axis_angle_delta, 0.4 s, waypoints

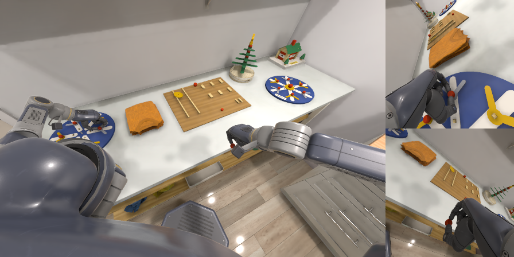R 392 -38 133, 0 0 -100, 77 64 0, 5, tips 18 32 107, 18 60 108, 6 46 63, -10 43 56, -22 42 51. L 329 647 20, 0 0 -100, -82 57 0, 5, tips 18 -32 107, 19 -59 108, 7 -45 63, -11 -43 56, -22 -42 51. Base. Head 20 53. Camera 102 27 583, 56 20 -80, 34 -94 0

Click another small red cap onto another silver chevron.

right position: 0.0 0.0 0.0; gripper: 0.0; thumb: 0.0 0.4 -0.3; index: 0.1 -0.6 -0.4; middle: 0.0 0.0 0.0; ring: 0.0 0.0 0.0; little: 0.1 0.0 0.0
left position: 0.0 -0.1 -1.0; gripper: 0.0; thumb: 0.1 -1.6 -0.9; index: 0.3 1.8 -1.1; middle: 0.0 0.0 0.0; ring: 0.0 -0.1 0.0; little: 0.0 0.0 0.0
base: 0.0 0.0 0.0
head: -0.2 0.0
